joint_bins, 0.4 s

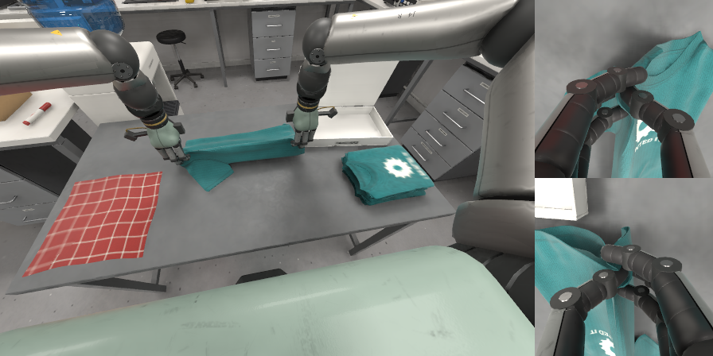R joints 118 33 -119 99 -72 17 -27, 566 -205 873, 7 -1 -100, -100 0 -7, 0, tips 0 -5 142, 23 -11 140, 0 11 148, -23 -2 143. L joints 117 34 -118 100 -72 16 -27, 565 202 874, 7 -1 -100, 100 0 7, 0, tips 0 5 145, 23 11 140, 0 -13 148, -23 1 144. Torso joints 602. Base. Head -10 55. Camera 126 -13 1317, 56 -10 -82, -17 -98 0

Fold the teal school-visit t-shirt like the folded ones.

146 137 137 145 121 121 137 0 128 128 128 128 128 128 128 128 128 128 128 128 149 134 133 144 124 123 137 0 128 128 128 128 128 128 128 128 128 128 128 128 129 128 128 128 128 128
